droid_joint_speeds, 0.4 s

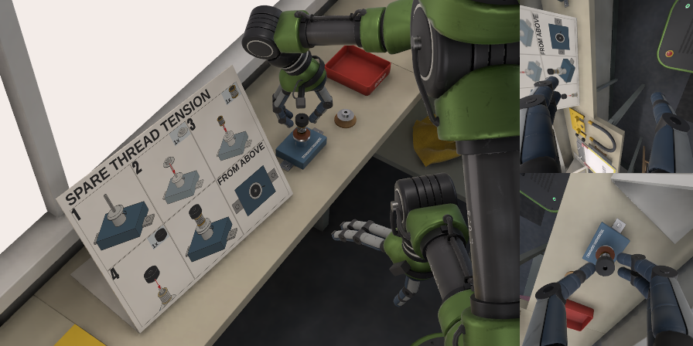R joints -21 32 42 -14 -111 -21, 552 -67 100, 1 0 -100, 75 66 1, 30, tips 0 -24 145, 12 23 146, -12 23 146. L joints -42 -53 135 3 -85 42, 201 185 188, 57 0 -82, -82 0 -57, 126, tips 0 75 145, 12 -74 147, -12 -74 147. Torso joints 812. Base. Camera -194 878 1349, 44 -48 -76, -76 -65 -2

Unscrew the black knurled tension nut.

[0.24, -0.17, 0.29, 1.20, 0.19, 1.88, 0.75, 0.000, 0.000, 0.000, 0.000, 0.000, 0.000, 0.000, 0.000, 0.000, 0.00, 0.00, 0.00, 0.00, 0.00, 0.00, 0.00, 0.000, 0.000, 0.000, 0.000, 0.000, 0.000, 0.000, 0.000, 0.000, 0.000, 0.000, 0.000, 0.000]
